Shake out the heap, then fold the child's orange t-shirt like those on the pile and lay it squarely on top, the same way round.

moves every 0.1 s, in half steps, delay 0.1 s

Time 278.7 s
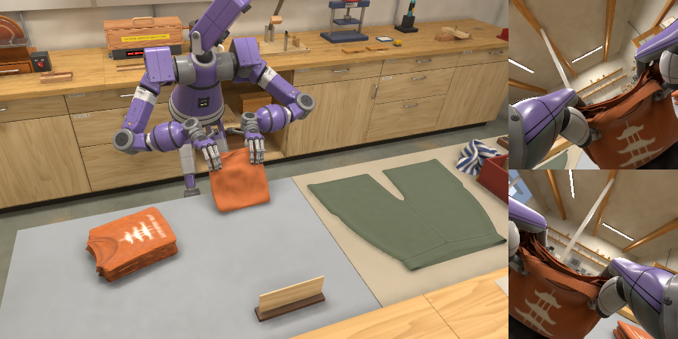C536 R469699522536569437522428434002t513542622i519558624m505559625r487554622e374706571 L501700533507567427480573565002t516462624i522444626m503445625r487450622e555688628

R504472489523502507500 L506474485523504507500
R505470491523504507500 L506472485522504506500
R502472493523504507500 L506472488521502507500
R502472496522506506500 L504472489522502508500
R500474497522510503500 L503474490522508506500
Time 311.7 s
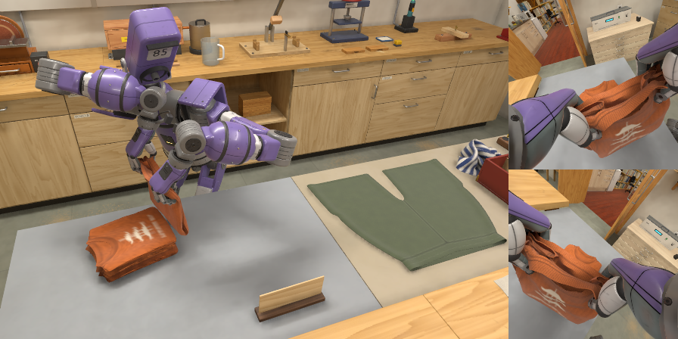C536 R419677484526596509422526443002t512542622i520558625m505560625r487554622e353612506 L439680457507594534579474555001t518461624i522444626m503446625r487452622e517654483

R479502486502500496500 L482502486504500495500
R478504484504500495500 L481502485504500495500
R477506483504500495500 L478504484504500495500
R477504483504500495500 L477506483504500495500
R477504483505500494500 L477506483504500495500
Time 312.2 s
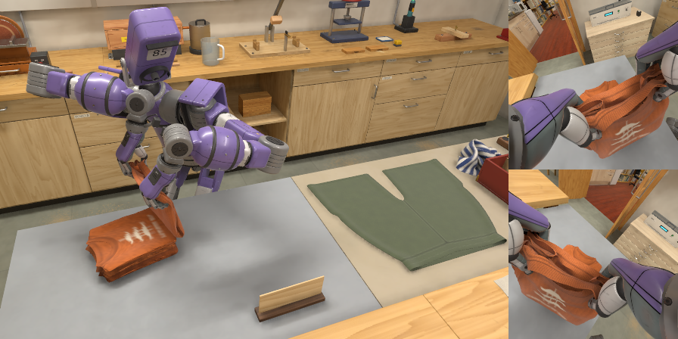C536 R413678480530595511423531444002t512542622i520558625m505560625r487554622e345616506 L434681453512592537578469554001t518461624i522444626m503446625r487452622e510656475

R475506481505500494500 L477506483504500495500
R474508482505500494500 L477506483504500495500
R474510482505500494500 L477508483505500494500
R475512481505500491500 L477510483505500491500
R475514481505500491500 L475512484505500491500
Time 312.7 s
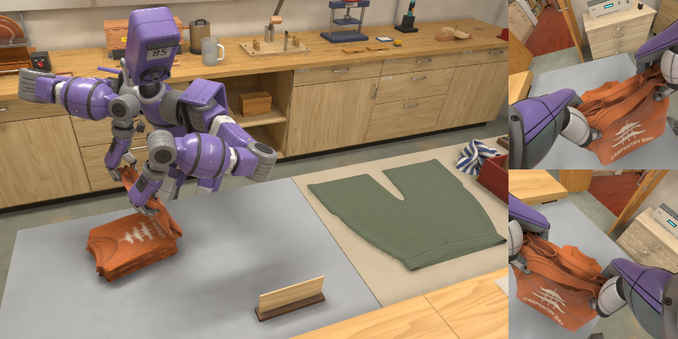C536 R407680476536592516426539446002t512542622i520558625m505560625r487554622e337621507 L428682449517590540577462552001t518461624i522444626m503446625r487452622e500658468

R474516482505500491500 L474514482505500491500
R474518482505500491500 L477516483505500491500
R477520483505500491500 L477518483505500491500
R477520483508500491500 L478520484505498491500
R477520483507498489500 L478520484505498491500
